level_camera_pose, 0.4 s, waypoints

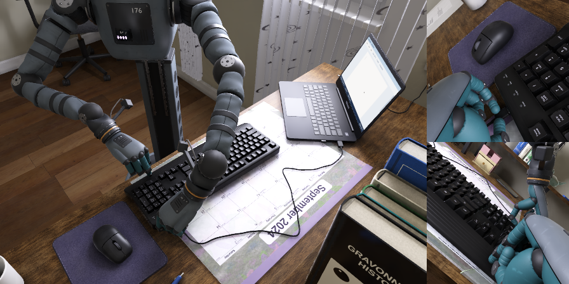R -191 694 589, 30 93 -21, 75 -36 -56, 0, tips 21 44 80, 17 48 125, 6 43 74, -10 40 66, -22 39 60. L -98 716 434, 1 100 10, 83 -6 56, 2, tips 18 -34 107, 19 -57 108, 7 -45 63, -10 -43 56, -22 -42 51. Camera 725, -1 70 72, 100 1 0
R452674397530593479575464444000t500500500i500500500m500500500r500500500l500500500 L476679358501600510583494556002t500500500i500500500m500500500r500500500l500500500

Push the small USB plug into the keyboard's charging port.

R452677397528594480575466443000t500501500i498515503 L475680359503599512583491554000t502487493i502512493m500501500r500501500
